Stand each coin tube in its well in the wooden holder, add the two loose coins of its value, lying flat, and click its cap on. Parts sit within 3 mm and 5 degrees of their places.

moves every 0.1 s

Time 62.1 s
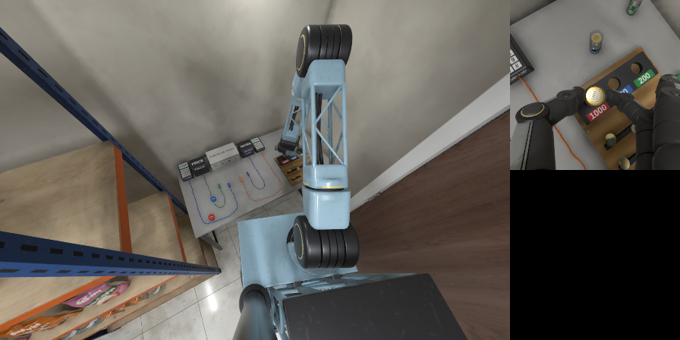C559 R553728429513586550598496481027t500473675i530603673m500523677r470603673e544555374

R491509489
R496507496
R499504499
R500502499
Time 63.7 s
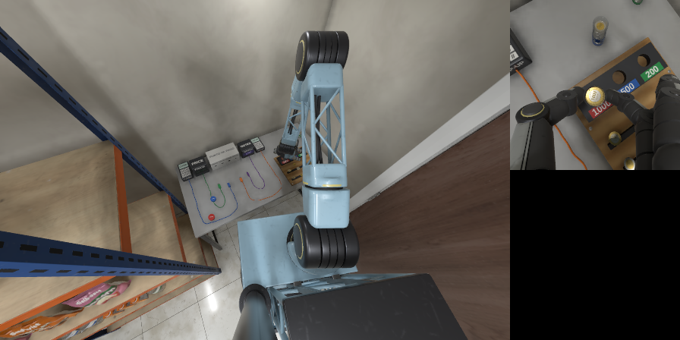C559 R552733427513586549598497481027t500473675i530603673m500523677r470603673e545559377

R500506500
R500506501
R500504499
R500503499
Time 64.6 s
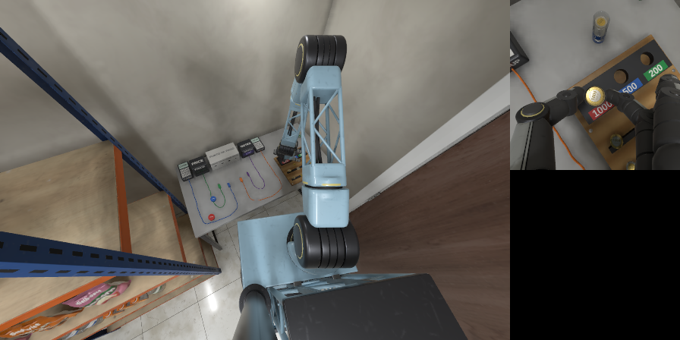C559 R552736427513586549598497481027t500473675i530603673m500524677r470603673e545562378

R500498500t500499500i500501500m500500499r500501500
Ri500499501m500500499r500499501
R500497500t500499500i500496503m500500499r500496503
R500496500t500499500m500500499
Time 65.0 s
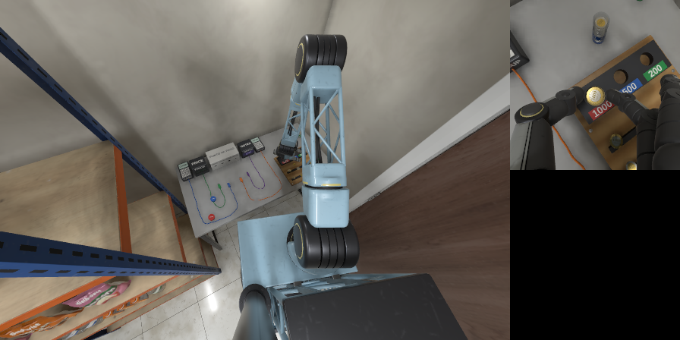C559 R552735427513586549598497481031t500472675i530604673m500526677r470604673e545561378

R501490504t500497500i500502499m500503500r500502499
R503485511500498500500t500493500i500510494m500507500r500510494
R507484527500494500500t500494500i500512492m500507501r500512492
R511489541500490500500i500516489m500505501r500516489
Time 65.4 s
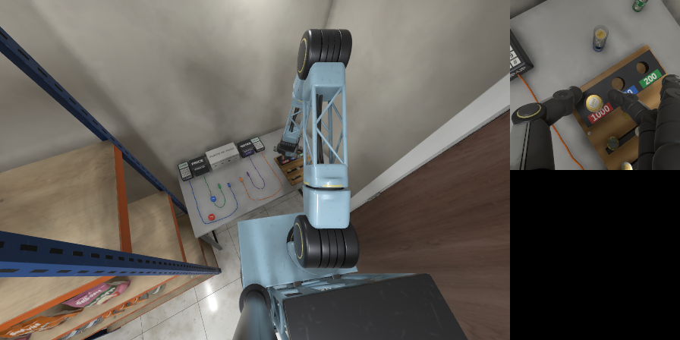C559 R553730432511586550599497484041t500467676i530608670m500531677r470608670e547557376

R514495550500488500500i500510493r500510493
R513500551500487500500i500511492r500511492
R512502546500489500500i500508493r500508493
R510503538500492501500
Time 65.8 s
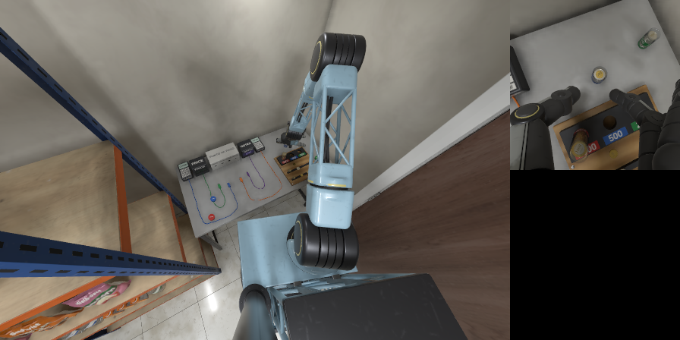C559 R558729452503586550600496501045t500465676i530620661m500533678r470620661e557561377

R507505526500495501500i500504496r500504496
R504506517i500502498r500502498
R501505507
hold
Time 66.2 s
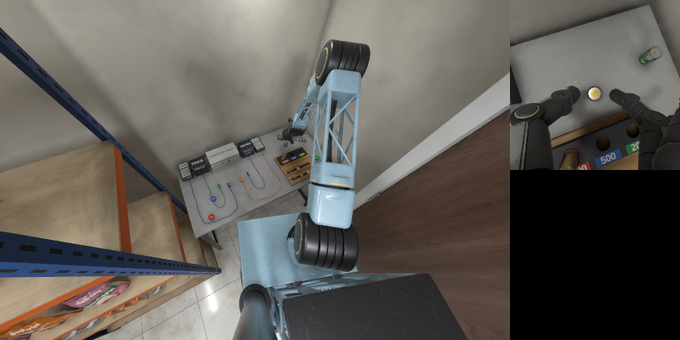C559 R560731460500587550600497505045t500465676i530624657m500533678r470624657e563566379

hold
hold
hold
R500507500
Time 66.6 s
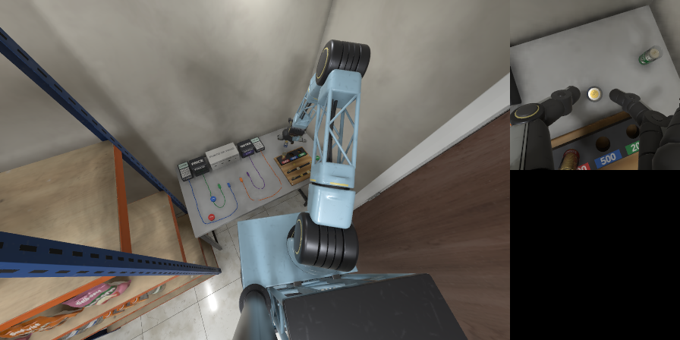C559 R560731460500586550600497505045t500465676i530624657m500533678r470624657e563566379

R501514500
R501519500
R500519500
R499516500
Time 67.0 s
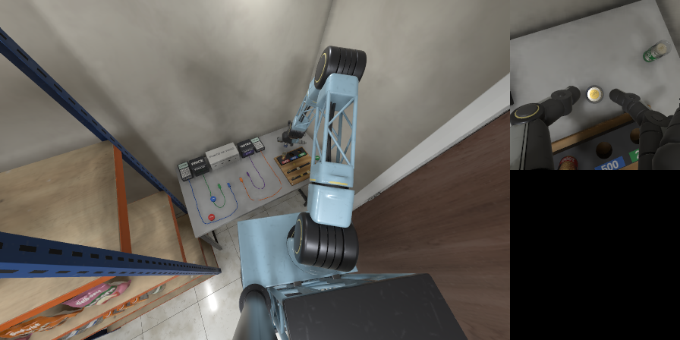C559 R560738460500586550600497505045t500465676i530624657m500533678r470624657e564571382

R500514500
R500508500
hold
hold
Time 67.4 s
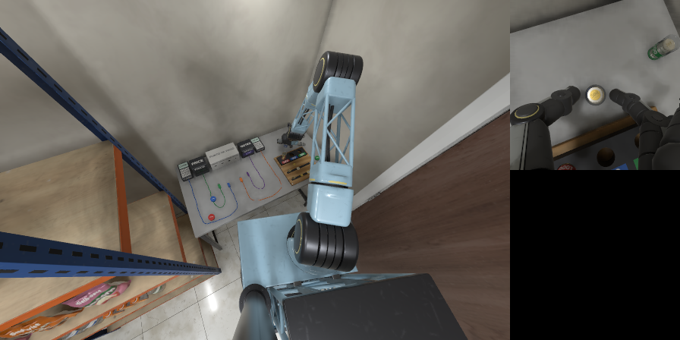C559 R560742460500586550600497505045t500465676i530624657m500533678r470624657e564575383

hold
hold
R500500500t500503500m500497500
Rt500506500m500493500
Rt500510500m500490500
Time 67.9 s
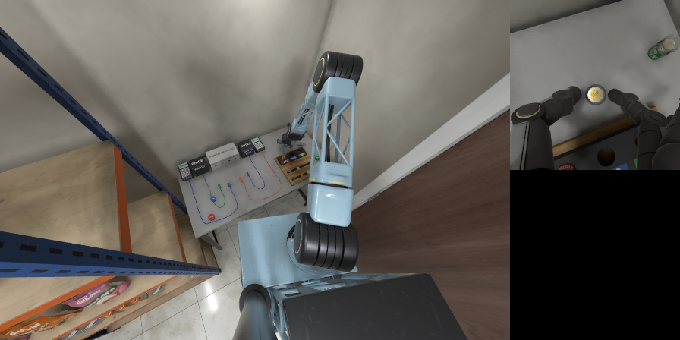C559 R560742460500586550600497505038t500468676i530624657m500529678r470624657e564575383

Rt500501500m500499500
Rt500505499i500498502m500492498r500498502
Rt500501500i500501500m500498500r500501500
Rt500504500m500496500
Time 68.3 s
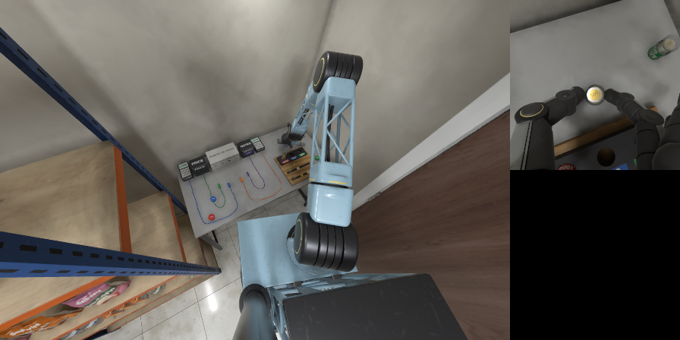C559 R560742460500586550600497505029t500472675i530625657m500524678r470625657e564575383

Rm500502501
Rt500500501m500498499
Rt500506498i500498501m500487496r500498501
Rt500513495i500495504m500477491r500495504
Rt500517493i500492507m500473489r500492507
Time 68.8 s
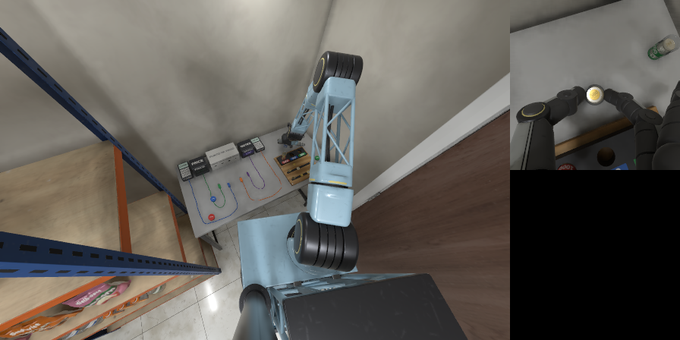C559 R560742460500586550600497505026t500473676i530621660m500522677r470621660e564575383

R500499500i500493506m500475490r500493506
R500497500t500517494i500494504m500474489r500494504
R501493497501501500500i500495504r500495504e494493498
R502488491501502500500i500497502r500497502e493486495
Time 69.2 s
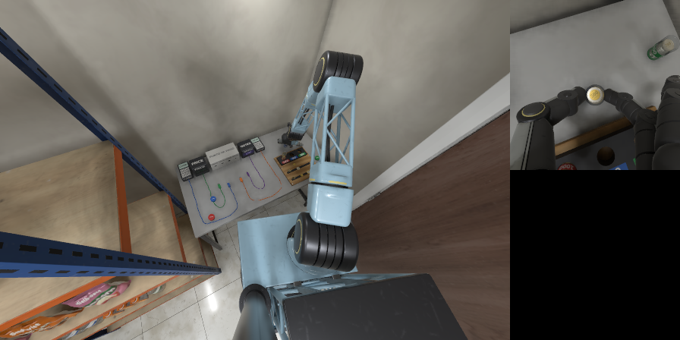C559 R560741460500586551600497505024t500475675i530608670m500522677r470608670e563574383

R504483482500508500500e484480493
R508479472500518500500e467474491
R508480463500526500500i500498501r500498501e451474490
R509481460500529499500e443477489
